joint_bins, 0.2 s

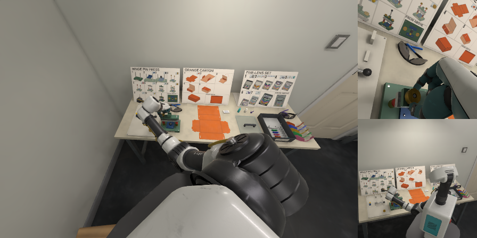R joints 26 1 73 -32 -84 66, 538 -333 130, 0 1 -100, 39 -92 -1, 11, tips 10 28 123, 16 63 125, 7 44 64, -10 41 57, -21 41 52. Torso joints 454. Base. Head -41 51. Camera 48 -54 763, 47 -42 -78, -66 -75 0

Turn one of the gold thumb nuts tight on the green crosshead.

157 124 78 119 93 211 0 128 127 128 128 129 128 128 128 128 128 128 128 128 128 128 128 128 128 128 128 128
